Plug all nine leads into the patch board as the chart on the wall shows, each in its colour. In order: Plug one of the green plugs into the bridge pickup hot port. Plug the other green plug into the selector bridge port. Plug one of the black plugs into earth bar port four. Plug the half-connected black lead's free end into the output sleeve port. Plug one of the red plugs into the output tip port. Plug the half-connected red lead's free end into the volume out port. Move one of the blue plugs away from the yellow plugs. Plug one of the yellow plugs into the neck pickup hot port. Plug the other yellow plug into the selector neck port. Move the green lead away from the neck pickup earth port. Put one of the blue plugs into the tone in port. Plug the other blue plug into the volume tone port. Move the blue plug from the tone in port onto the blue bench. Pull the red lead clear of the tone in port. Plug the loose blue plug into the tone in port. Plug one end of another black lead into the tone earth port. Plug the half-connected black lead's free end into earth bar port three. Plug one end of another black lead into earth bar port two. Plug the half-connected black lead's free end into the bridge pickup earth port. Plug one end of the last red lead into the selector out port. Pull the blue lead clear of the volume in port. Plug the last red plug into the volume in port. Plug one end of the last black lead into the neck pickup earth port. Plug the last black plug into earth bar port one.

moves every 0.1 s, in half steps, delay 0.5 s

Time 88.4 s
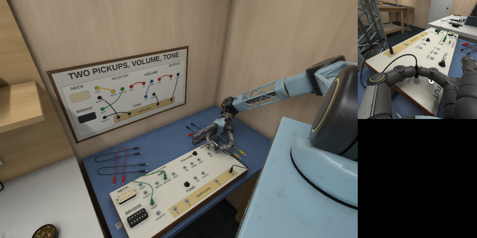C536 R548664414461534415409495540002t500485658i530611668m500510660r470613666e635566408

hold
R500500500t500512493i500498502m500480487r500504497
hold
R500504500t500513492i500497501m500479485r500502498
R502518501
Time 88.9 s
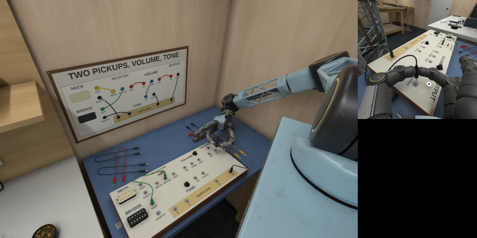C536 R548659414461534415409495540002t500485658i530607670m500510660r470610669e636562408

R502528501t500514491i500498501m500478484
R499528497
R498518496t500515491i500498501m500477483r500504497
R499510497
R500506500t500516490i500497501m500475482
hold
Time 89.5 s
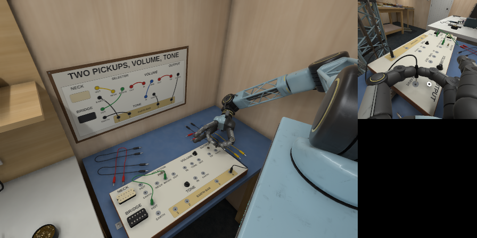C536 R548660414461534415409495540002t500485658i530603672m500510660r470608670e636563408

Ri500498501m500474481r500504497
hold
Rt500517489i500498502m500473479r500503498
hold
R499502502t500518488i500497502m500472478
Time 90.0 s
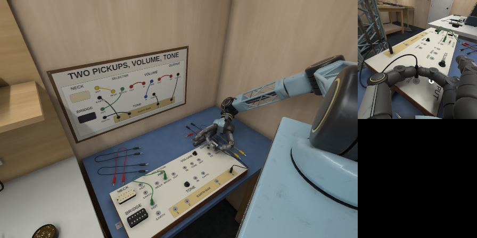C536 R548665414461534415408495540001t500485658i530600673m500510660r470606671e635566408

R501498503
hold
hold
R500502500i500498500r500502498
R500504500
